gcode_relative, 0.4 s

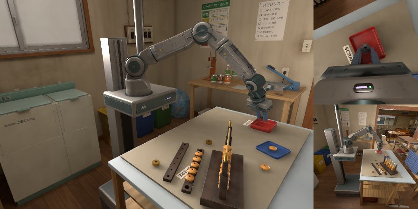R 626 373 66, 13 40 -91, 95 -32 0, 27. Base. Camera 901 -669 489, -68 66 -33, 70 71 -4

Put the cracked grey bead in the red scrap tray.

G91 G1 X0.1 Y0.9 Z-2.7 A0.0 B0.0 C0.0 S25.7
